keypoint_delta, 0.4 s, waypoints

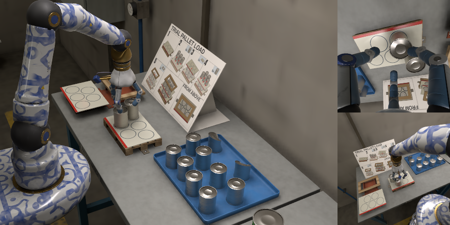R -156 913 1457, 0 100 0, 25 0 97, 62, tips 0 -39 146, 34 20 147, -34 20 146. Base. Camera 1048, 0 55 84, 100 -1 0

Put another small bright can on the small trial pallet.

R615500390503501496498501506t500501500i500500500m500500500 B500500500
